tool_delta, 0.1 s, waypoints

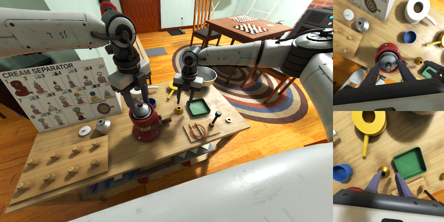R 98 462 426, 0 100 0, 95 0 -32, 50. L -107 340 296, 0 100 0, 56 0 83, 61. Base. Head -15 52. Camera 520, 0 78 62, 100 0 0

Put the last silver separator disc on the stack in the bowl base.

R500500499500500500500 L500500500500500499516 B500500500 E498500
